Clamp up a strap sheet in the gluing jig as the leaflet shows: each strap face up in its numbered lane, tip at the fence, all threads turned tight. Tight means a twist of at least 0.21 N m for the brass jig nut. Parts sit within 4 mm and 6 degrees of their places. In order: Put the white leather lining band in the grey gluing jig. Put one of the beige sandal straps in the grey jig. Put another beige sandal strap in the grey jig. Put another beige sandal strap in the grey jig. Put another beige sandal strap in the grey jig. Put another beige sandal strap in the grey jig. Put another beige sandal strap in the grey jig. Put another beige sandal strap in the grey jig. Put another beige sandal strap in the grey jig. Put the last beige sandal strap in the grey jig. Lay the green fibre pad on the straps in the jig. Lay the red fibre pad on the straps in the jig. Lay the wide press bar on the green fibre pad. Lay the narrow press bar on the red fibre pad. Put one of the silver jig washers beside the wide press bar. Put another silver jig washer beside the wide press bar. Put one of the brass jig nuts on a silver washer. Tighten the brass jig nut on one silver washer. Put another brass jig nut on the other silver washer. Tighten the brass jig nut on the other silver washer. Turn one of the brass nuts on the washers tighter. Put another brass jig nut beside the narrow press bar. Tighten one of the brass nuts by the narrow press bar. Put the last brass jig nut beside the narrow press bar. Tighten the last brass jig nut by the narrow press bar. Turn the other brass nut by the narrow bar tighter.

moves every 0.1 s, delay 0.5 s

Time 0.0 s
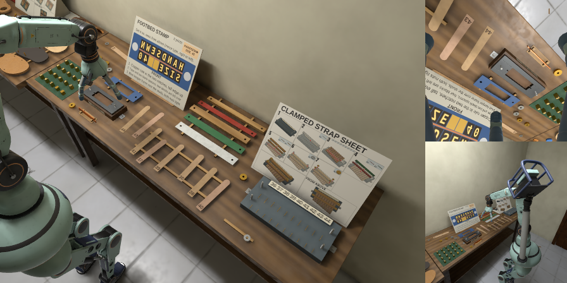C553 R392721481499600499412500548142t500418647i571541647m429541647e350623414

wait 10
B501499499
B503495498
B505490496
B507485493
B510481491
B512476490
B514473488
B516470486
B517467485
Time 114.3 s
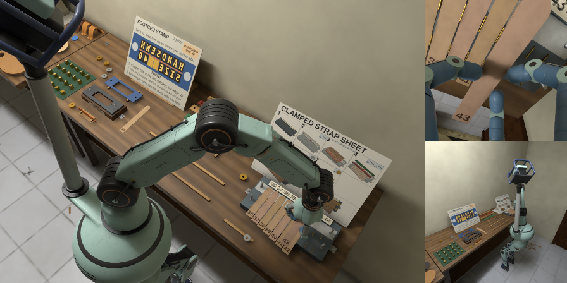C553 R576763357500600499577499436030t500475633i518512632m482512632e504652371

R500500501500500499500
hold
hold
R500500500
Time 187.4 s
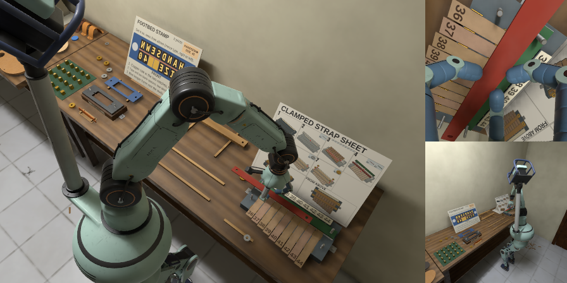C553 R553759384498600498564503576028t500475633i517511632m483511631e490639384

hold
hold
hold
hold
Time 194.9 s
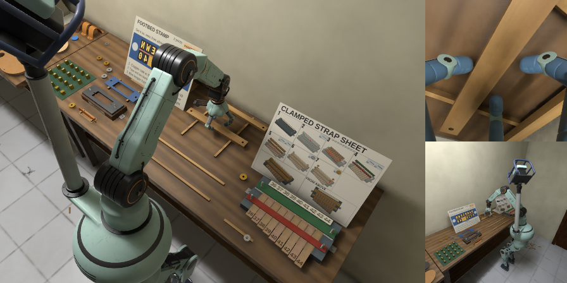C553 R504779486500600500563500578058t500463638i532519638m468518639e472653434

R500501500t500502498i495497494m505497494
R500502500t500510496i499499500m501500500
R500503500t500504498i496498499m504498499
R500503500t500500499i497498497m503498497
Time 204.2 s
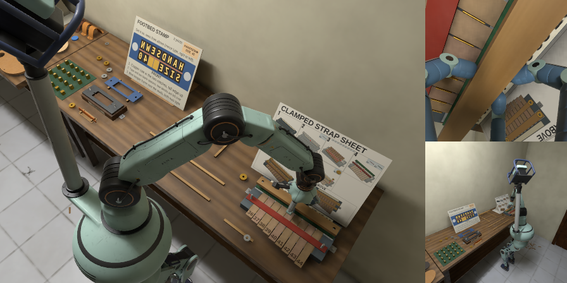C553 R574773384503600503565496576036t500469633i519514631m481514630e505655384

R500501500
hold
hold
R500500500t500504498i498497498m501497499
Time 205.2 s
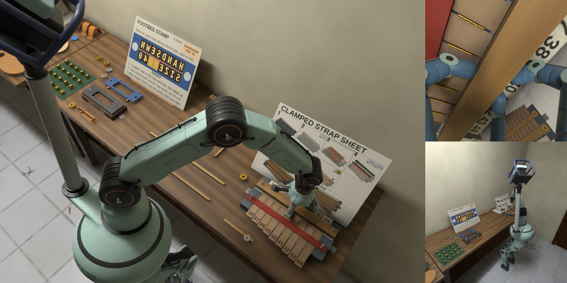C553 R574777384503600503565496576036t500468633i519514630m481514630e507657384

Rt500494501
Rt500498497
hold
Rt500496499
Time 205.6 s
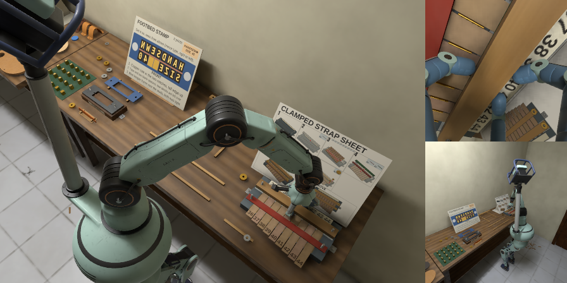C553 R575776385503600503565496576048t500465638i525518633m475518634e506656384

Rt500501500
Rt500502500
Rt500504500i501499501
hold
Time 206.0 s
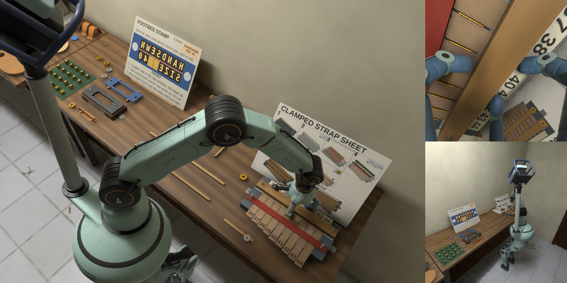C553 R574776384503600503565496576058t500462638i531519637m469519638e506656384

hold
R500493500t500504496i496497495m504497495
R499484500t500504495
R496474503
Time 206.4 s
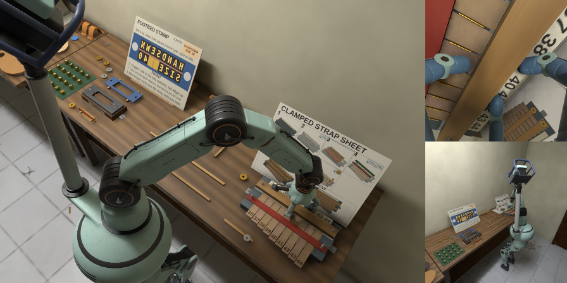C553 R574776384503600503565496576058t500462637i531519637m469519638e506656384

R489468509t500501500i500501500m500499500
R475474522t500503501i493497497m507496497
R460484533t500499501i499500500m501500500
R454493538500500501500t500502499i495497498m505498498
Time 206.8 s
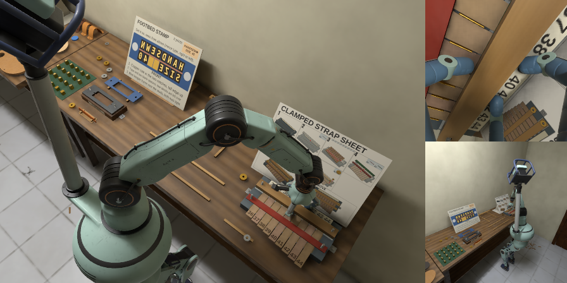C553 R574774384503600503565496576052t500466635i529517635m471517635e505654383

R452498540t500500499i503501501m497502501
R453500539
R453500539500500501500
R452500540
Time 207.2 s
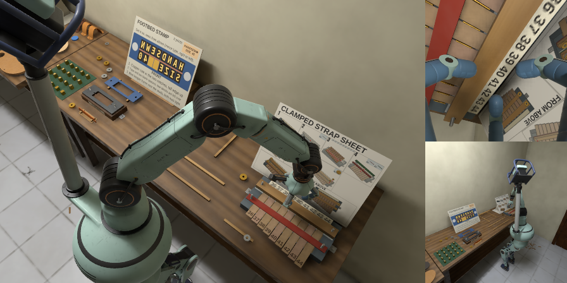C553 R566762391503600503565495576043t500469634i525515632m475514632e494644388

R454500540500500502500
R458500544
R463501548
R472500553500500501500
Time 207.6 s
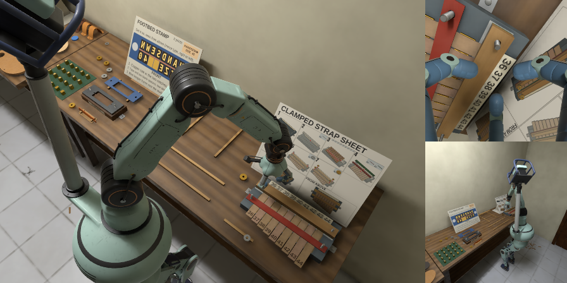C553 R546761408503600503565496576044t500469633i526515632m474515633e482635395

R482500558
R493500561
R502500561500500501500
R507500562
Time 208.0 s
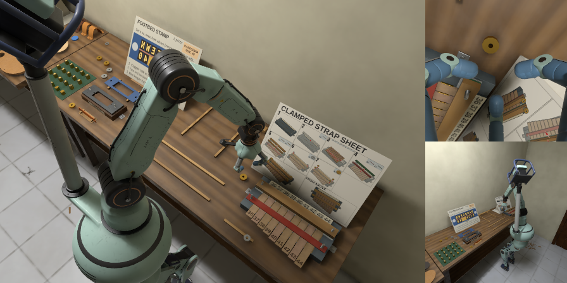C553 R526761427502600502565497576046t500469633i527515632m473516633e472632402

R510500562
R510500561501500501500
R510501561
R511503561
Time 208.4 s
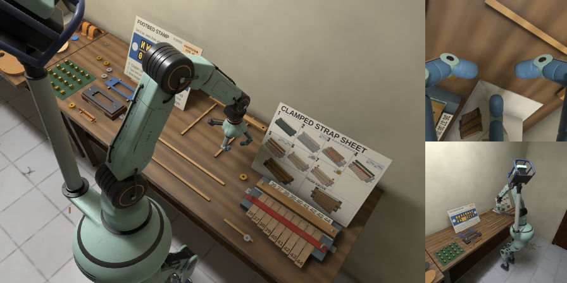C553 R520761452502600501565498576046t500469633i527515632m473516633e473637413

R511506559
R509515552
R507525542
R505528524
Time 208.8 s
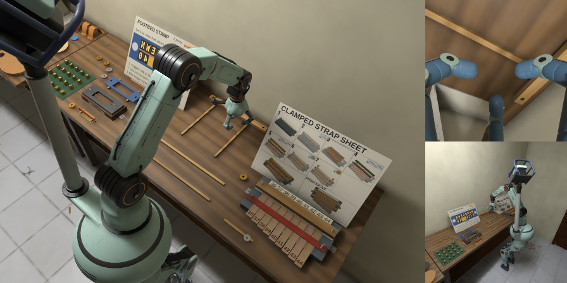C553 R523761479500600500565500576046t500469633i527515632m473516633e477650427

R502524508
R501513500
R501505499500500500500
hold
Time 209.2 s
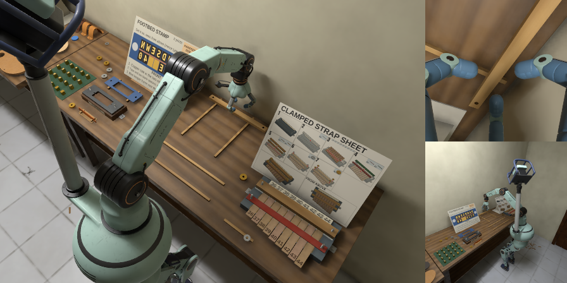C553 R527766503500600500565500576046t500469633i527515632m473516633e481669440

hold
R500506500
R500513500
R500517501
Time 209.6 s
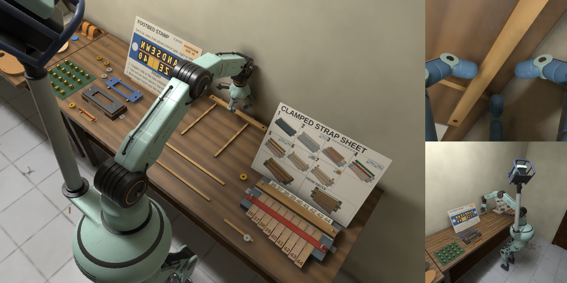C553 R528774507500600501565499576046t500469633i527515632m473516633e482674442

R500517500
R500513500
R500509500
hold
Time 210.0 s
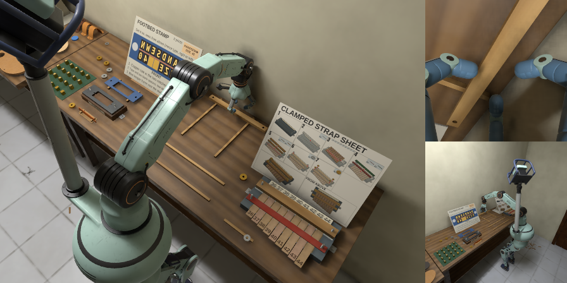C553 R528776507501600501565499576046t500469633i527515632m473516633e482675443

hold
hold
Rt500510500i490494500m510494500
hold
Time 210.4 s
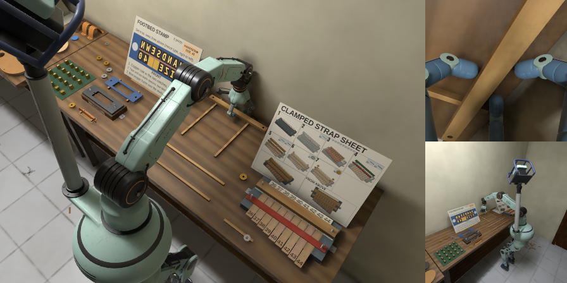C553 R528782507501600501565499576046t500469633i527515632m473516633e483678444

Rt500506500i494497500m506496500
Rt500499499m501499499
Rt500502497i497497497m503497497
Rt500505496i494495495m506495495
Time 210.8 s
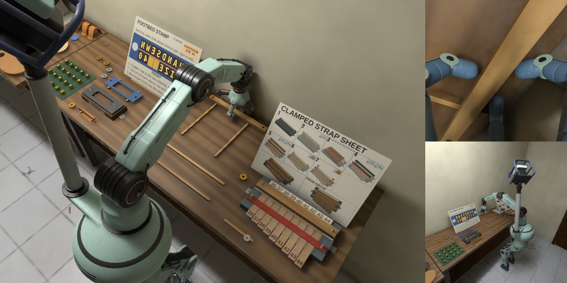C553 R528782507500600501565499576043t500471633i526515633m474515633e483678444

Rt500507496i492494495m508494495
Rt500507497
Rt500508497i495494497
Rt500507497i495495497m506495497
Rm505495497
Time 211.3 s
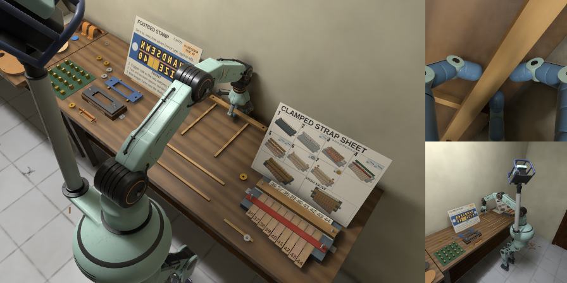C553 R528782507500600501565499576031t500475633i519512632m481512632e483678444

hold
hold
R501496500
R500491500t500508496i497494497m502494497
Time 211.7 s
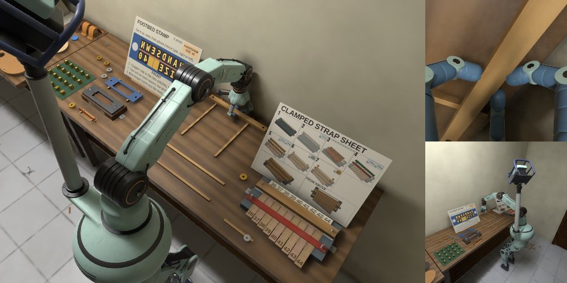C553 R528782507500600501565499576025t500475632i515511631m485511631e483678444

R500488500
R500488500
R500485500
R500480500
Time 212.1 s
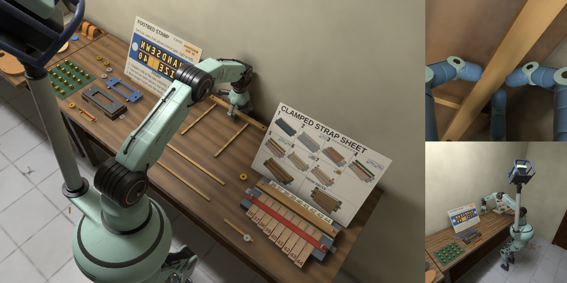C553 R528782507500600501565499576024t500476633i514511630m487511630e483678444

R497468497
R493459492
R481465477
R469477463
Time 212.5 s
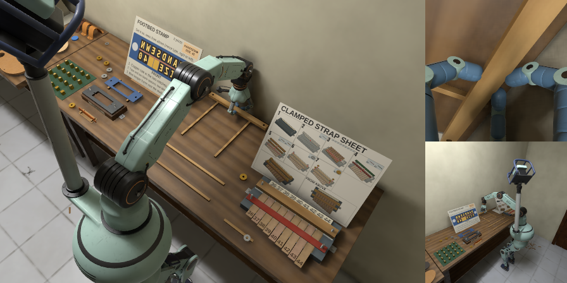C553 R528776507501600501565499576024t500476632i514511630m487511630e482675443

R464488455i498493497m501493497
R464495451
R470499447
R476501444t500507496i497495497m503495497
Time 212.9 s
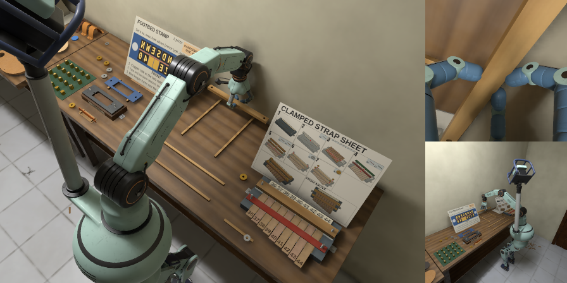C553 R524762502501600501565499576024t500476632i514511630m487511630e478661437

R486501442
R494500440
R504500440
R512500441
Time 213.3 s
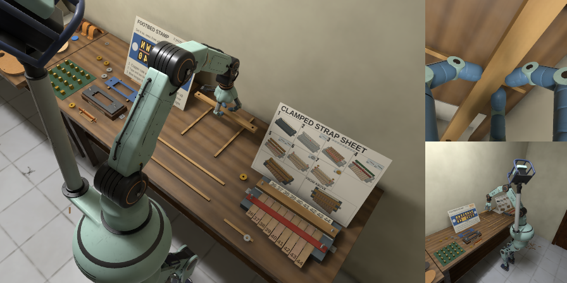C553 R509758481501600501565498576024t500475633i514511630m486511630e469642424

R520500442
R526500444499499500500
R532500448
R535500450
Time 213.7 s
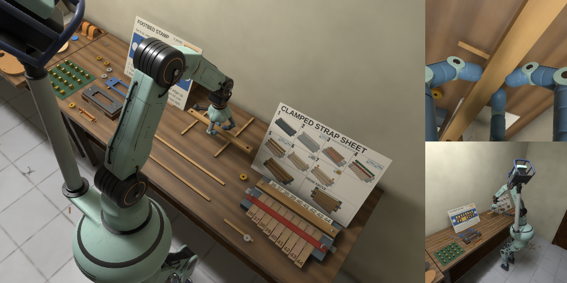C553 R506758455501600501565499576024t500475632i514511630m487511630e465632410

R538501450
R539500451499500499500
R539500451
R539500451
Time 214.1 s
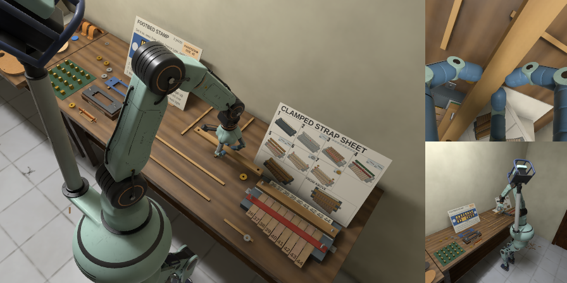C553 R516758431500600502564499577024t500475632i514511630m487511630e467629401

R539500452
R540500452
R539501452
R539502452
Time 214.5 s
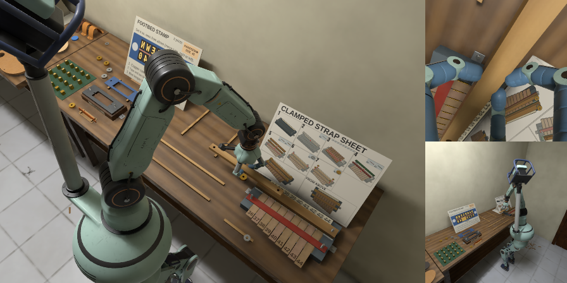C553 R533758409500600502564498577024t500476632i514511630m487511630e475631394

R538505453
R534509458
R521514474
R509517489
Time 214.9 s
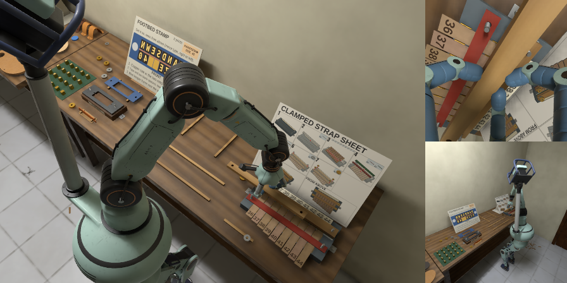C553 R549759388500600502564498576024t500476632i514511630m487511630e485636386

R503511497
hold
R501500500500500499500
hold
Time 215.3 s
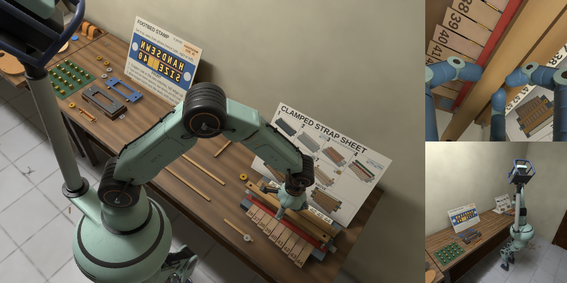C553 R562762371500600502564499576024t500476632i514511630m487511630e496643379

hold
hold
hold
hold
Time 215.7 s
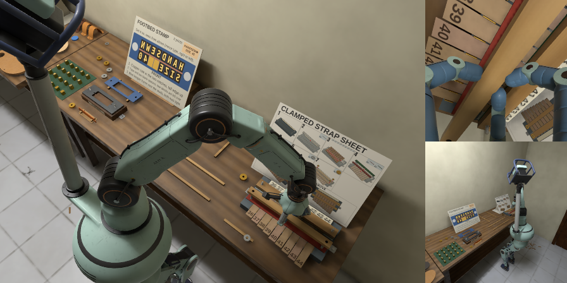C553 R563765371501600502564498576024t500476632i514511630m487511630e497645378

R499503501
R499506502
R500508502500500499500
R500508500
R499507500
R499506500
R500504500
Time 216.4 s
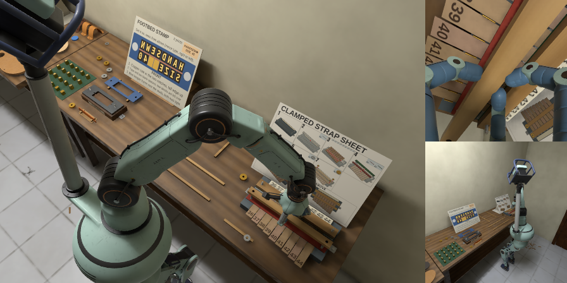C553 R563766371501600502564498576024t500476632i514511630m487511630e498645378

hold
hold
hold
R500501499
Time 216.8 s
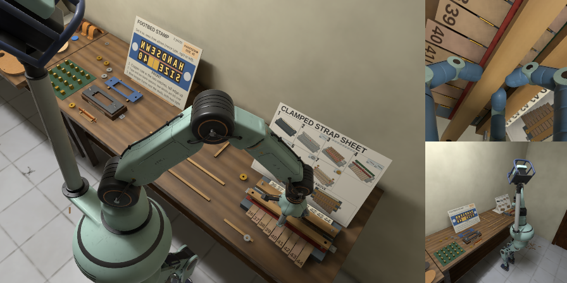C553 R563770371502600502564497576024t500475632i514511630m487511630e499647378

hold
hold
R501500501
hold
R500500501
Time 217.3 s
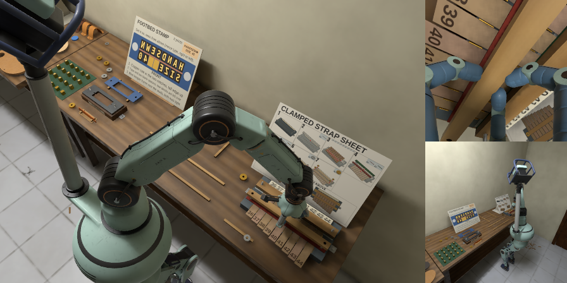C553 R563770371502600502564497576024t500475632i514511630m487511630e499647378

R499500501
R498500501
R499500500
R500500499
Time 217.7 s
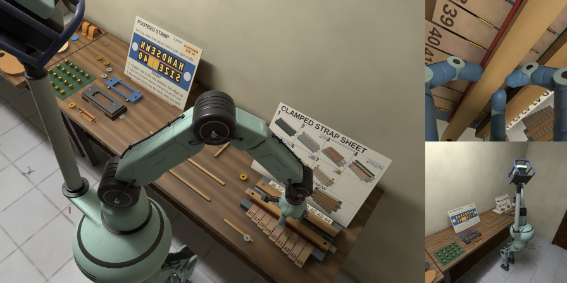C553 R563771371502600502564497576024t500475632i513511630m487511630e500647378

R500499498
R501499499
hold
R500500501
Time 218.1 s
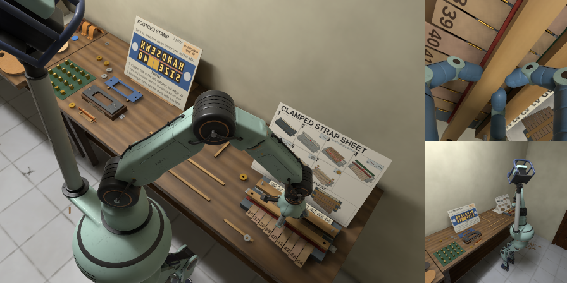C553 R563771371502600502564497577024t500475632i513511630m487511630e499647378

hold
hold
R500500500
hold
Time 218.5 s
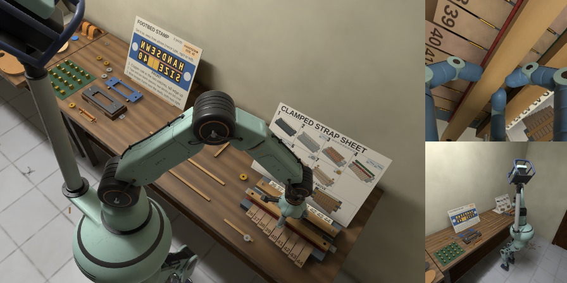C553 R563771371502600502564497576024t500475632i513511630m487511630e499647378

R500501500
R500504500
R500508500
R500510500
R500510500
R500508500
R500505500
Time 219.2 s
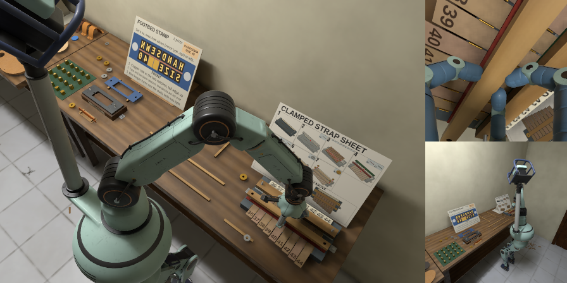C553 R563771371502600502564497576024t500475632i513511630m487511630e500648378

R500502500
hold
R500501500
hold
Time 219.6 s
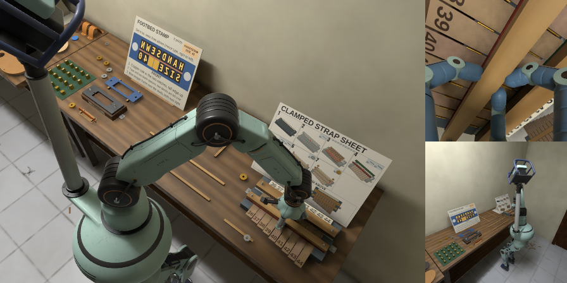C553 R563775371502600502564498576024t500475632i513511630m487511630e502650378

Rt500505498i498496498m502496498
Rt500502499i499499499m501499499
Rt500499500i501501500m499501500
Rt500497500i503502500m497502500
Rt500495500i505502500m495502500
Rt500492501i511504502m489504502
Rt500496500i510503502m490503502
Rt500499500i507502502m493502502
Rt500502500m496500501
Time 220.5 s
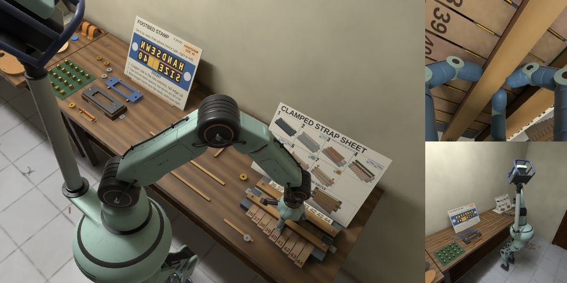C553 R563776371502600501564497576026t500474632i514512630m486512630e502650378

Ri502500501
hold
hold
R500492500t500503500i496497500m504498500
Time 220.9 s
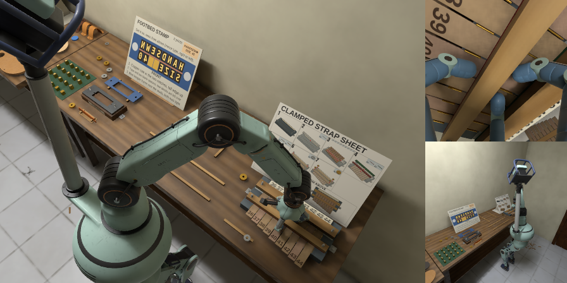C553 R563776371502600502564497576043t500468632i524515632m476516632e502650378

R499483500t500506500
R496472499i496497500m504498500
R489466496500501501500t500502499i497498499m502498499
R471473488500502501500t500507496i490494494m510494494
R452485481499502501500t500501499i496498498m504498498
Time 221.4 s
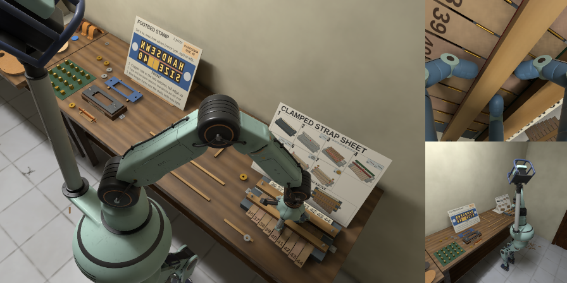C553 R563775371502600502564497576043t500470633i525515633m475515632e502649378

R443494478499503501500t500507497i490494495m510494495
R443502478499503502500t500497503i505503504m496502504
R451517481499502502500i505503503
R462529485499502502500
